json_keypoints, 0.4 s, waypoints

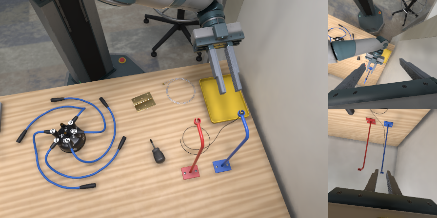R 717 31 1078, 82 -51 -26, 53 85 0, 30. L 582 158 1312, 0 0 -100, 0 100 0, 128. Camera 835 -329 1645, -31 31 -90, 70 71 1
{"right": {"points": [618.7, 92.3, 1109.8, 703.5, 9.6, 1078.4, 730.1, 52.0, 1078.4]}, "left": {"points": [582.2, 158.4, 1431.7, 582.0, 232.3, 1311.7, 582.3, 84.3, 1311.8]}}

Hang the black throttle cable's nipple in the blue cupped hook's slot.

{"done": true}
